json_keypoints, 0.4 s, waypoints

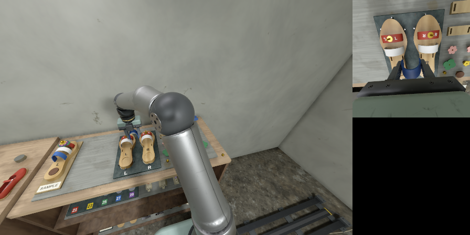R 534 252 136, 0 0 -100, 2 -100 0, 49. Base. Camera 17 129 624, 77 -19 -60, -24 -97 0
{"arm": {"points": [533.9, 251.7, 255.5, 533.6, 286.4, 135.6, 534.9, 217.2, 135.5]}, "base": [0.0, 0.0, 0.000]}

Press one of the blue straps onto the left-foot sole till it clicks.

{"arm": {"points": [518.8, 307.3, 222.7, 520.1, 333.4, 102.6, 520.8, 280.4, 102.8]}, "base": [0.0, 0.6, 0.000]}
